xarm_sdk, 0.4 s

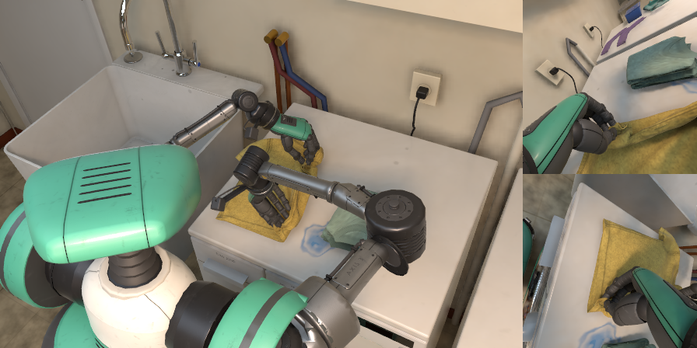R 438 3 884, 0 -55 -84, 48 73 -48, 0, tips 15 49 121, 22 58 125, 3 55 125, -13 52 122, -27 53 109. L 630 33 909, 1 -17 -99, -45 88 -15, 0, tips 15 -44 122, 20 -58 125, 3 -55 124, -13 -53 122, -28 -54 109. Base. Camera -197 -417 1831, 57 40 -71, 50 -86 -9
right.set_servo_cartesian([438.5, 2.9, 883.6, -150.2, 15.4, 155.4])
right.set_gripper_position(0)
right.move_thumb(15.4, 48.8, 120.9)
right.move_index(22.4, 58.2, 125.4)
right.move_middle(3.4, 54.9, 124.9)
right.move_ring(-12.6, 51.6, 121.5)
right.move_little(-27.3, 53.2, 109.1)
left.set_servo_cartesian([630.3, 32.5, 908.9, -171.2, -3.9, -153.6])
left.set_gripper_position(0)
left.move_thumb(15.4, -44.3, 121.8)
left.move_index(20.4, -58.3, 125.0)
left.move_middle(3.3, -55.2, 123.8)
left.move_ring(-12.5, -52.6, 121.6)
left.move_little(-27.6, -54.5, 109.2)
base.move(0.0, 0.0, 0.0)

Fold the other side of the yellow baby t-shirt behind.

right.set_servo_cartesian([437.0, 11.9, 881.6, -147.1, 16.2, 157.1])
right.set_gripper_position(3)
right.move_thumb(19.3, 70.5, 108.1)
right.move_index(19.9, 39.4, 117.3)
right.move_middle(4.3, 47.6, 121.4)
right.move_ring(-12.6, 51.5, 121.5)
right.move_little(-27.2, 53.2, 109.2)
left.set_servo_cartesian([630.8, 44.2, 895.0, -169.4, -4.5, -155.6])
left.move_thumb(19.6, -68.8, 108.3)
left.move_index(19.8, -40.7, 117.8)
left.move_middle(4.4, -49.7, 121.1)
left.move_ring(-12.6, -52.6, 121.6)
left.move_little(-27.6, -54.4, 109.2)
base.move(0.0, 0.1, 0.0)
